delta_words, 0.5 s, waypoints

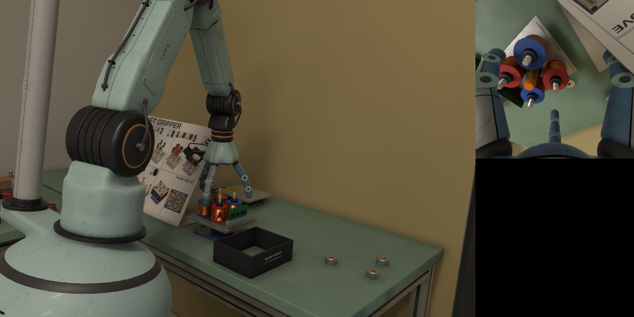R -34 369 1218, -1 100 1, 38 -1 92, 142, tips 0 -83 146, 71 41 146, -71 41 147. Base. Camera 472, 1 22 98, 100 -5 0

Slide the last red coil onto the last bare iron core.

R up 30 tipaway 0t500500500i500500501m500500500 B500499500
